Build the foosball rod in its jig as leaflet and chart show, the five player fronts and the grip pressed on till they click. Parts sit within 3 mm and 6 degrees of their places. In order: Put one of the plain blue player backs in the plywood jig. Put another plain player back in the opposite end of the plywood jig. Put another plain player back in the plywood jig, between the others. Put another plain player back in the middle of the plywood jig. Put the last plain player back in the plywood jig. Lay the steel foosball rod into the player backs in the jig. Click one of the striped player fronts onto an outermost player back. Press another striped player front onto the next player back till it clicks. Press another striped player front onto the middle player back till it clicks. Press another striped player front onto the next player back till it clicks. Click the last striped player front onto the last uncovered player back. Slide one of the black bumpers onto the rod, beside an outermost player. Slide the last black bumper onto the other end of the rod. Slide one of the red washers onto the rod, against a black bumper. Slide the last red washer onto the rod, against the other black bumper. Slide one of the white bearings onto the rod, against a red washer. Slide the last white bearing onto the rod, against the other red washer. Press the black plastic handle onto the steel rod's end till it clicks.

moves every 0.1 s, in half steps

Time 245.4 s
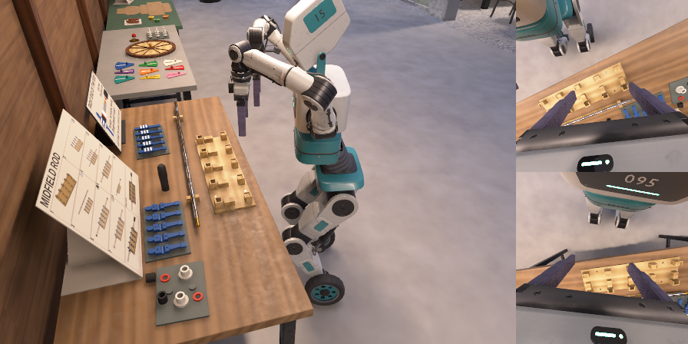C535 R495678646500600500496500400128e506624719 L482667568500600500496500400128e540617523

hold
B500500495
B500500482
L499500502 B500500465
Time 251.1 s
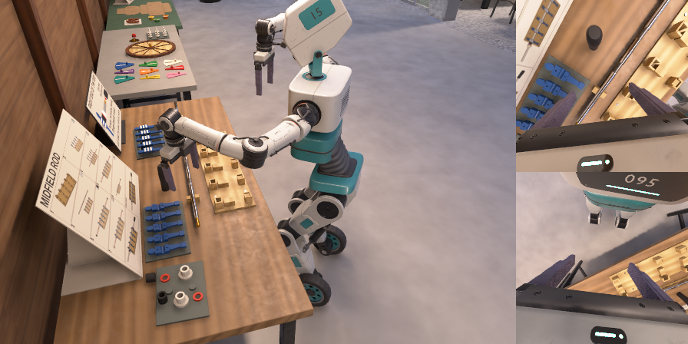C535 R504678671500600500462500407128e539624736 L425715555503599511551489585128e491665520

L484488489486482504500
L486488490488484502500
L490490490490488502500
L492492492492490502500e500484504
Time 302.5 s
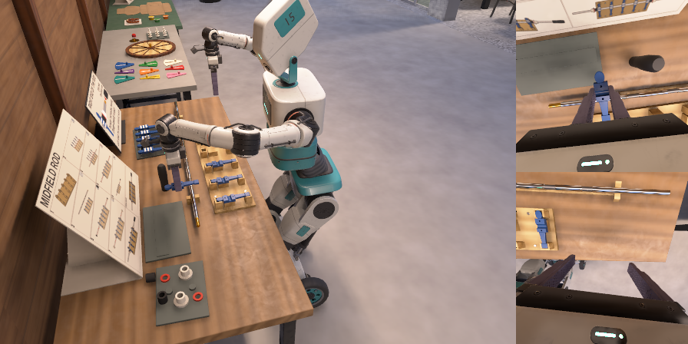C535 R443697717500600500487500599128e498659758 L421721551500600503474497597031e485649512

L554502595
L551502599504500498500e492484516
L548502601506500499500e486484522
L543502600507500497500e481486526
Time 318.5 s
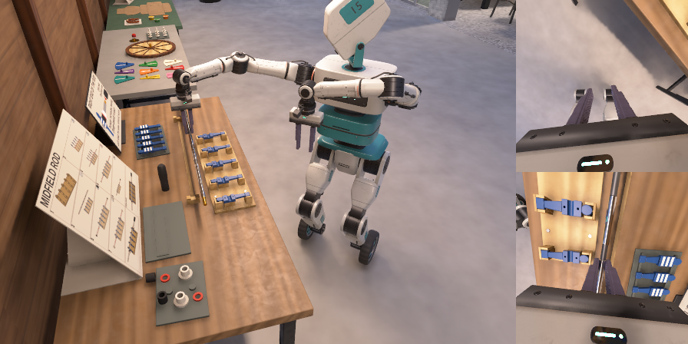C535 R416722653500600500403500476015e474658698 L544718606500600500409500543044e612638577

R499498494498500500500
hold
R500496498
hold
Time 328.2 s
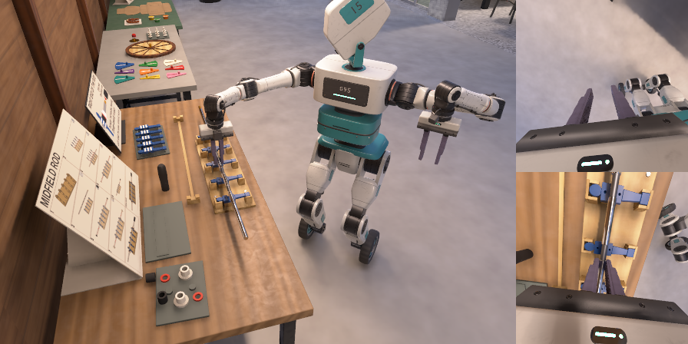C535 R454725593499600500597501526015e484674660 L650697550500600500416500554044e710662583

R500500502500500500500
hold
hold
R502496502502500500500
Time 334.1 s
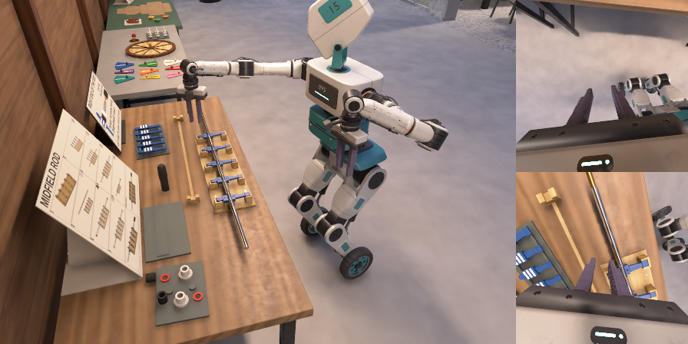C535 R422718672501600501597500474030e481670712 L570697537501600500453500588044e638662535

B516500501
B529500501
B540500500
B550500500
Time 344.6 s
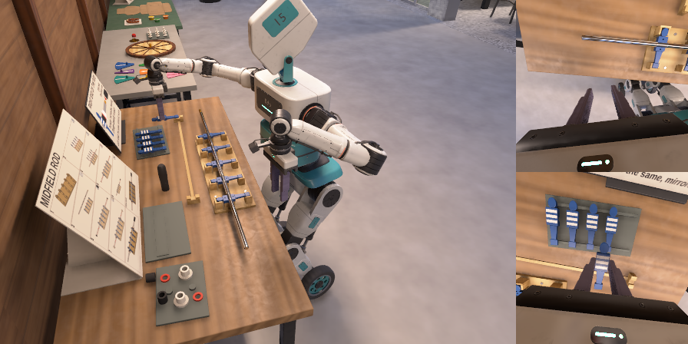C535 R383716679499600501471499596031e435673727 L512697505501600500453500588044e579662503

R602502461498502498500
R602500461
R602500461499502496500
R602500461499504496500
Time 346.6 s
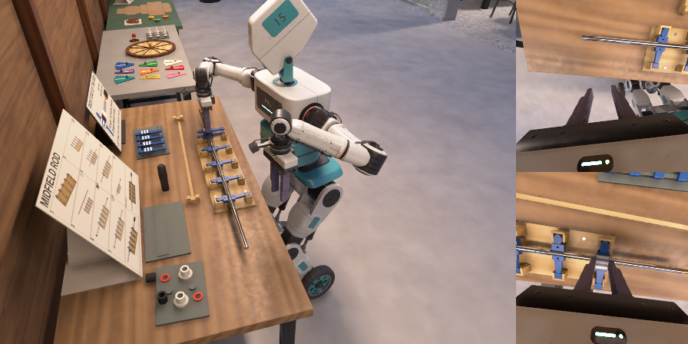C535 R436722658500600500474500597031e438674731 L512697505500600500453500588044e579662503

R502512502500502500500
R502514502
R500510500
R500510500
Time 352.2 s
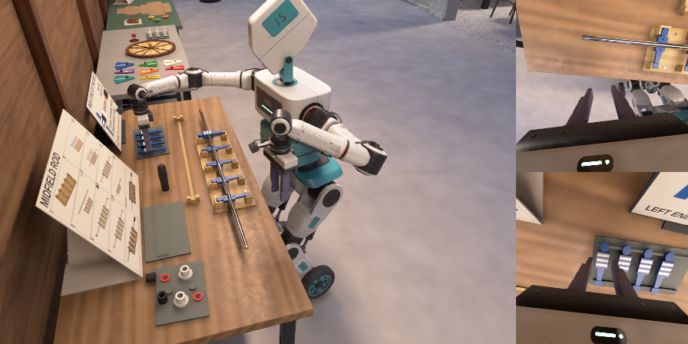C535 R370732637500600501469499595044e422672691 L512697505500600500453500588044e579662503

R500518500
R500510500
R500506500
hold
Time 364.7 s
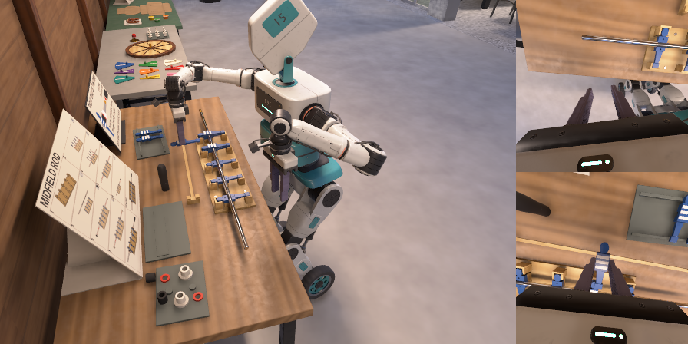C535 R415717622499600500472499596031e423666695 L512697505501600500453500588044e579662503

R590500447500502498500
R592500447
R592500449
R590500449498502500500
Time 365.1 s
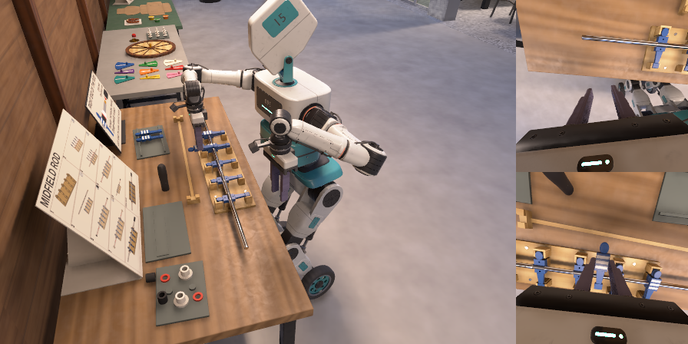C535 R435717611500600501473499596031e422665682 L512697505501600500453500588044e579662503

R586504450e505488438
R577510454
R552524470
R524536488
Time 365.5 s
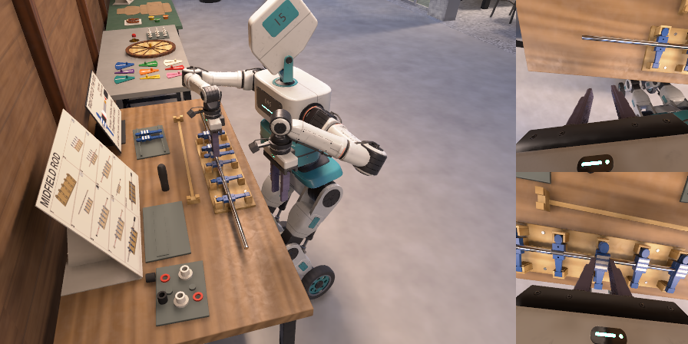C535 R451720601499600500474499597031e423664670 L512697505500600500453500588044e579662503

R507524497
hold
hold
hold
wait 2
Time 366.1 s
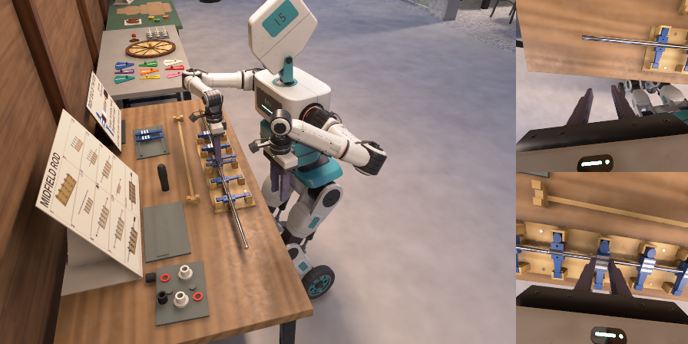C535 R452723601500600500474500597031e423665669 L512697505500600500453500588044e579662503

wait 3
R498506500500502500500
R496512499
R498512500
R500510500
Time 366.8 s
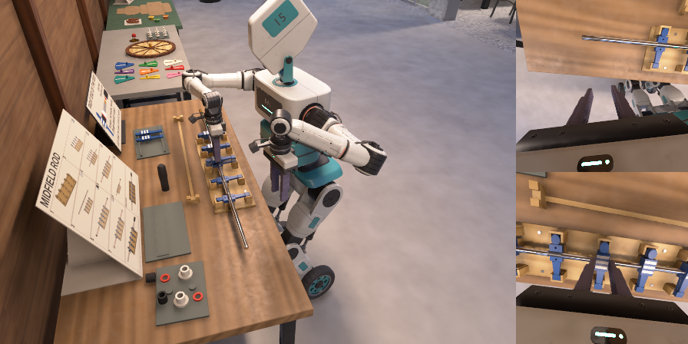C535 R452725601500600500475500597031e423666669 L512697505500600500453500588044e579662503

R500512500
R500514500
R500514500
R500514500
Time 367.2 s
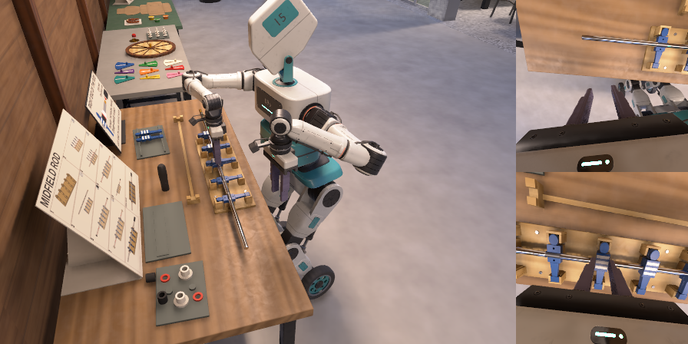C535 R452727601500600500475500597031e423667670 L512697505500600500453500588044e579662503

R500520500
R500526500
R500526500
R500524500
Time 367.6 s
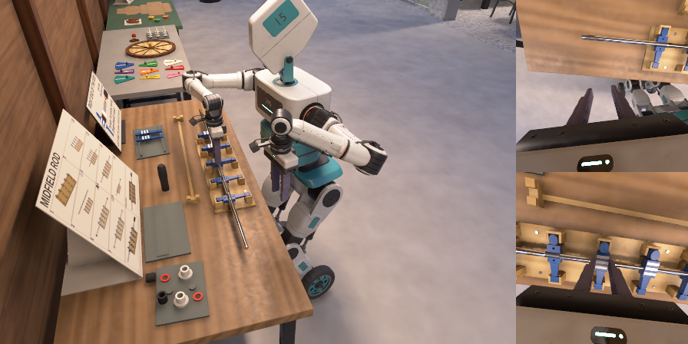C535 R452727601500600500475500597031e423668670 L512697505500600500453500588044e579662503

R500516500
R500506500
R500500500
R500494500
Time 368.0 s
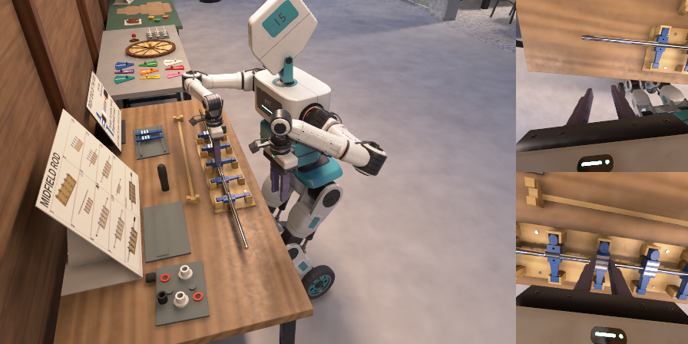C535 R452727601500600500475500597031e423668670 L512697505500600500453500588044e579662503

hold
hold
R500498498
R500502498500502500513
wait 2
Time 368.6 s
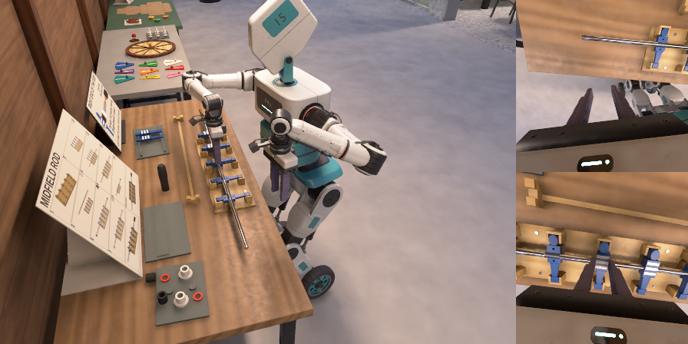C535 R452727601500600500475500597041e423667669 L512697505500600500453500588044e579662503

hold
hold
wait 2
R497466504
R490436508
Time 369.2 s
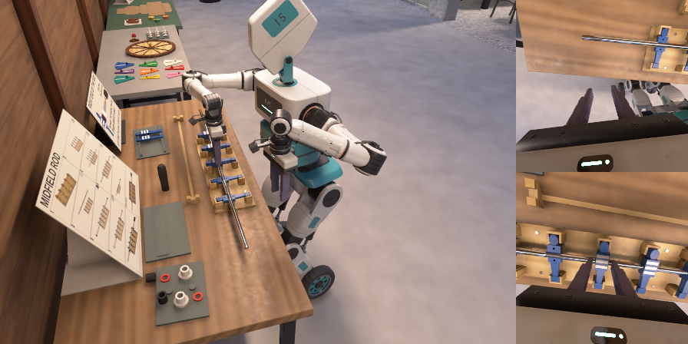C535 R452724601500600500476500597044e423666670 L512697505501600500453500588044e579662503

R463442526500498500500
R433464545
R417484559
R412498564502498500500
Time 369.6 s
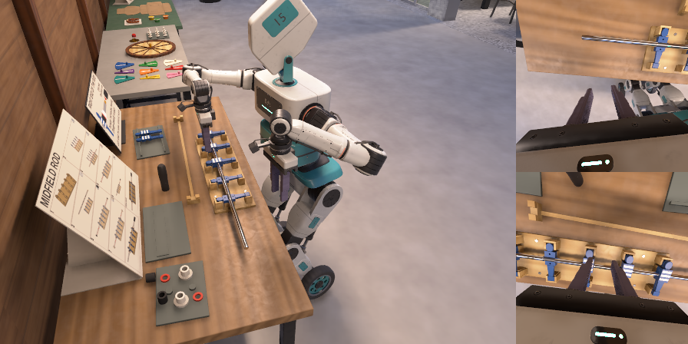C535 R439715610500600500475501597044e422663681 L512697505500600500453500588044e579662503

R410504564
R410504562500498500500
R410504564
R410504564
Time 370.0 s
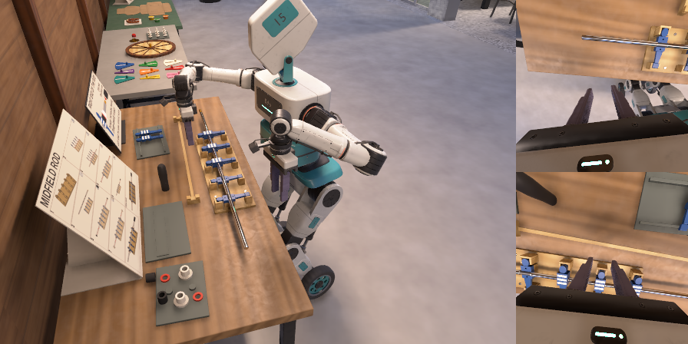C535 R419716624501600500473501596044e423666697 L512697505500600500453500588044e579662503

R410504562502498502500
R410504562
R410506564502498502500
R410504564500498500500
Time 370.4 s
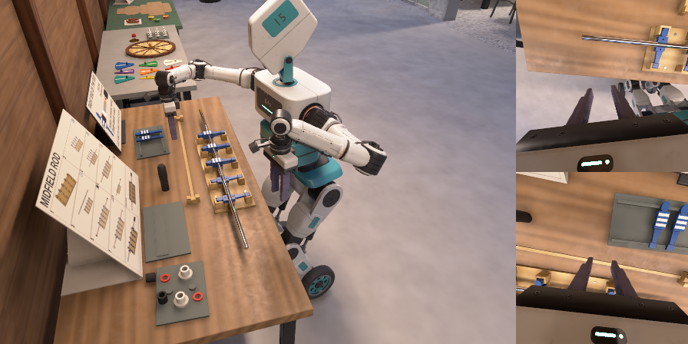C535 R399717638501600500472500596044e425668705 L512697505500600500453500588044e579662503

R410504562500498500500e505492515
R410504562e504494511
R410502562501498504500
R410506562
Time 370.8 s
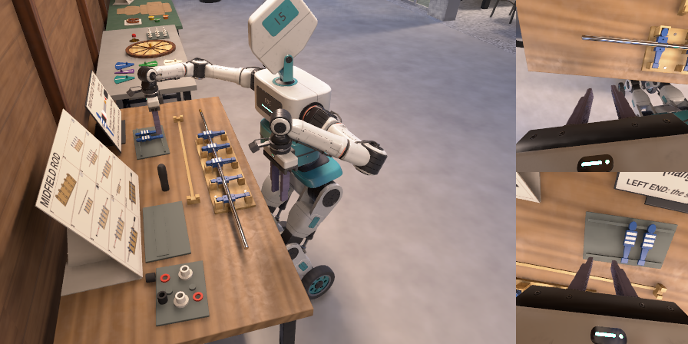C535 R379718652501600500470500595044e426667708 L512697505500600500453500588044e579662503

R413512558500498502500
R420518551
R446532533
R473542514
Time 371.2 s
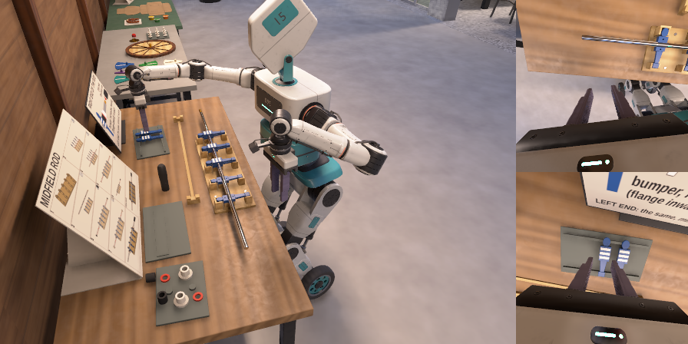C535 R363722663501600500470501595044e424668703 L512697505500600500453500588044e580662503

R491530503
hold
hold
hold
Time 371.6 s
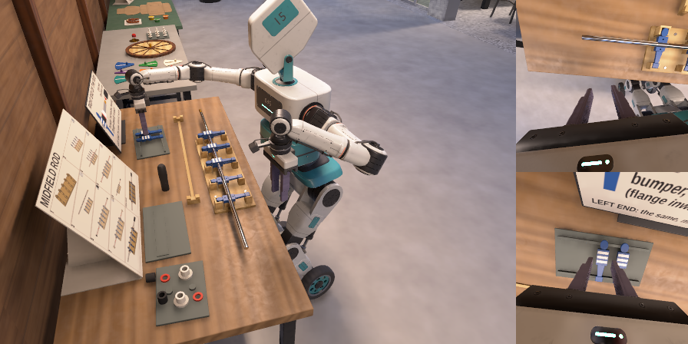C535 R362726663500600500469500595044e424669704 L512697505500600500453500588044e579662503

hold
hold
R500500500
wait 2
R498512500500498500500
R498524500
R498530500
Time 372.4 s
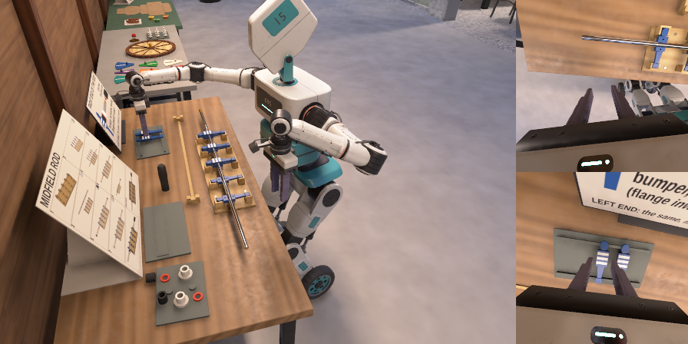C535 R362728663500600500469500595044e424670704 L512697505500600500453500588044e579662503

R498530500
R500524502
R500518500
R500510500
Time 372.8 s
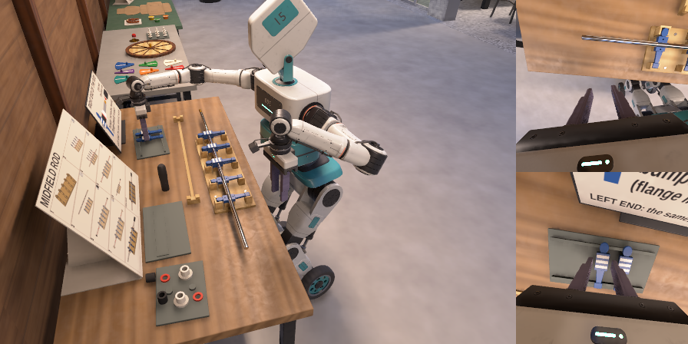C535 R361734663500600500469500595044e424673704 L512697505500600500453500588044e579662503

R500506500
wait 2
R500500500500500500460
R500500500500500500460
R500500500500500500460
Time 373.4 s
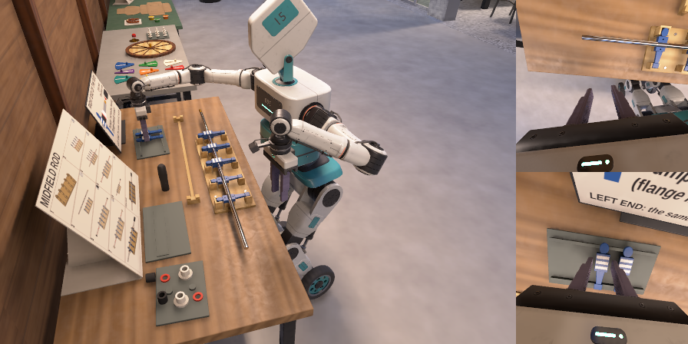C535 R361735663500600500469500595044e424673704 L512697505500600500453500588044e579662503

hold
hold
R500500500502500500468
hold
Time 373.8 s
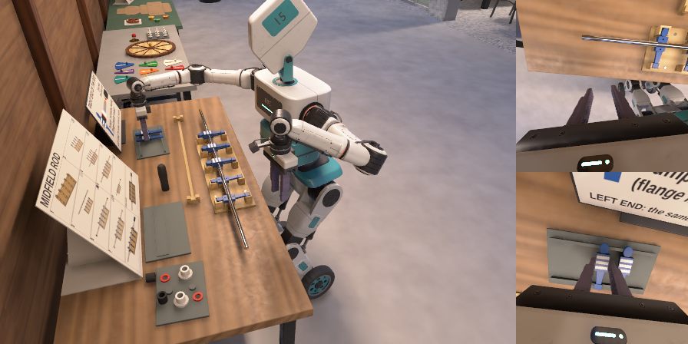C535 R361735663500600501469500595031e424673704 L512697505500600500453500588044e579662503

R500500500500500500500
hold
hold
R500468500
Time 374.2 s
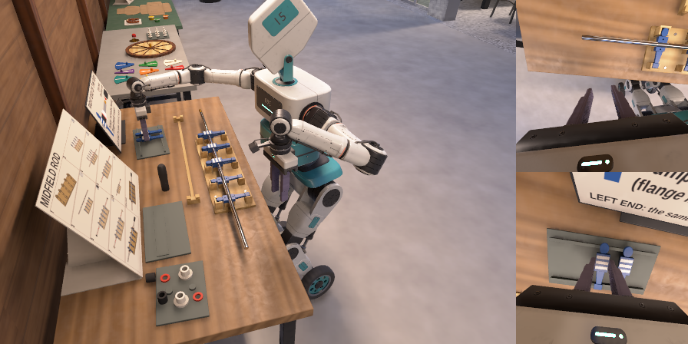C535 R361734664500600500469500595031e424673704 L512697505500600500453500588044e579662503

R502434498
R517420485
R534426469
R551454450
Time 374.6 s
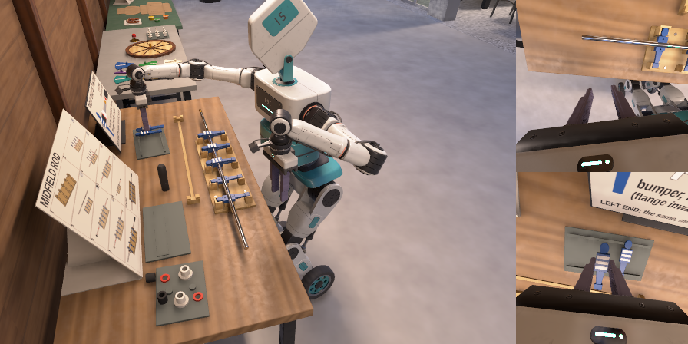C535 R366718659499600500469500595031e424667704 L512697505501600500453500588044e579662503

R568484435500502498500
R577498430
R577500428
R577500428498502498500e496496485
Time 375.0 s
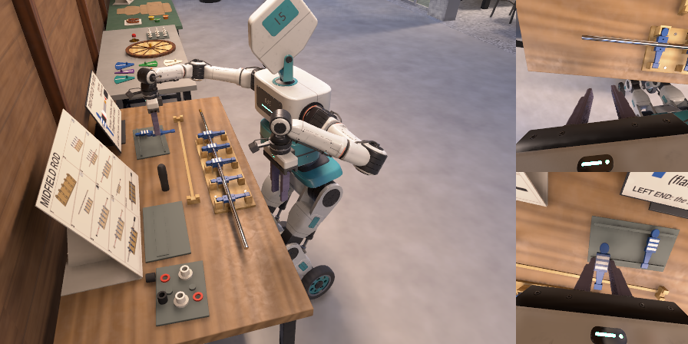C535 R383717643500600501470499595031e424667704 L512697505501600500453500588044e579662503

R577502428
R578500426
R578500426
R577500428500502500500
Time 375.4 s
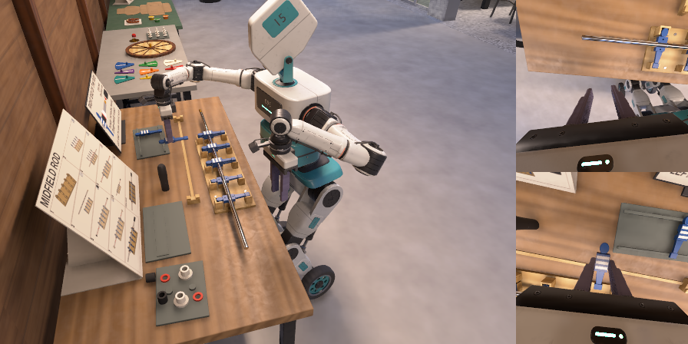C535 R400717627500600501471499596031e423667698 L512697505500600500453500588044e579662503

R577500428
R576500426
R576500426
R575500428498502498500
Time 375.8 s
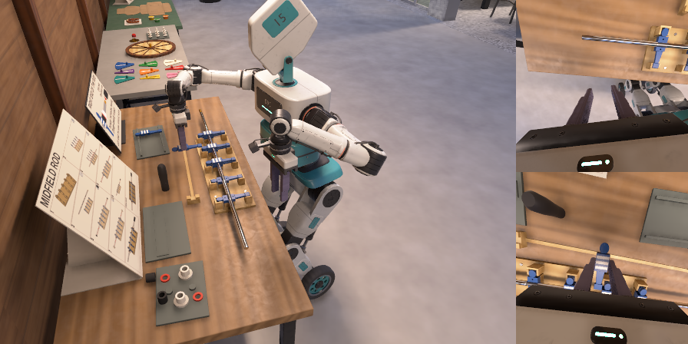C535 R417717611500600501472499596031e422666685 L512697505501600500453500588044e579662503

R577500428
R577500428
R575500428
R575500430500502500500
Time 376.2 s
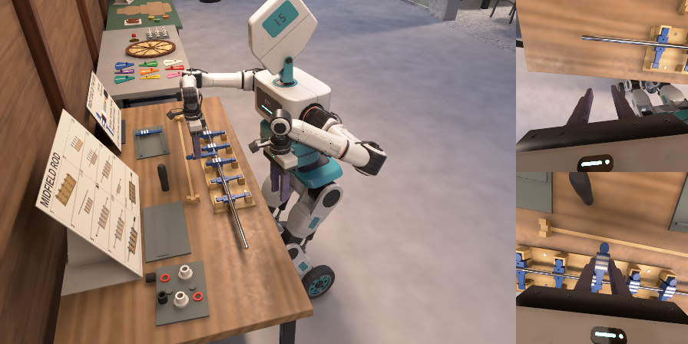C535 R434717595500600501472499596031e423665670 L512697505501600500453500588044e579662503

R575500428
R575500428
R575500428
R573504431498502500500
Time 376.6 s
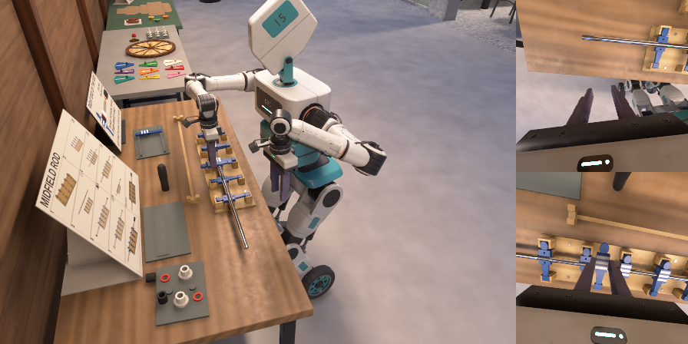C535 R451717579500600501473499596031e429663651 L512697505501600500453500588044e579662503

R565510440
R541524460
R520534481
R505524495
